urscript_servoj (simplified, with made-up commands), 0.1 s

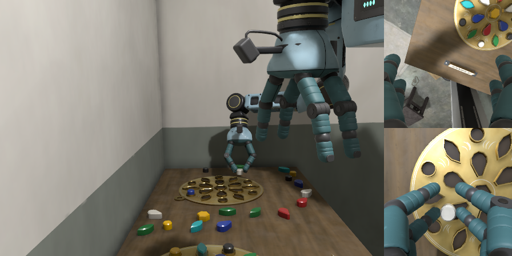R joints -20 7 54 92 43 -97 -27, 210 -457 72, 19 38 -90, 90 -44 1, 17, tips 19 -17 131, 19 16 131, -19 18 131, -19 -18 131. L joints 73 43 -83 110 -103 89 -24, 431 137 290, 0 0 -100, 0 -100 0, 112, tips 19 66 131, 19 -66 131, -19 -66 131, -19 66 131. Torso joints 871. Base. Camera 702 488 374, -33 -93 -15, -94 33 -4
right: servoj([-0.3455, 0.1283, 0.9441, 1.5985, 0.7494, -1.6936, -0.4703])
right: rq_move(216)
right: set_thumb([0.019, -0.017, 0.131])
right: set_index([0.019, 0.016, 0.131])
right: set_middle([-0.019, 0.018, 0.131])
right: set_ring([-0.019, -0.018, 0.131])
left: servoj([1.2767, 0.7559, -1.4527, 1.9173, -1.7981, 1.5619, -0.4216])
left: rq_move(0)
left: set_thumb([0.019, 0.066, 0.131])
left: set_index([0.019, -0.066, 0.131])
left: set_middle([-0.019, -0.066, 0.131])
left: set_ring([-0.019, 0.066, 0.131])
set_torso([0.871])
set_base([0.000, 0.000, 0.0000])

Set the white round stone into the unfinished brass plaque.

right: servoj([-0.3911, 0.1633, 0.9930, 1.5050, 0.7855, -1.6663, -0.5701])
right: set_index([0.019, 0.017, 0.131])
right: set_middle([-0.019, 0.014, 0.130])
right: set_ring([-0.019, -0.014, 0.130])
left: servoj([1.2768, 0.7551, -1.4531, 1.9155, -1.7984, 1.5619, -0.4225])
set_base([0.000, 0.000, 0.0001])
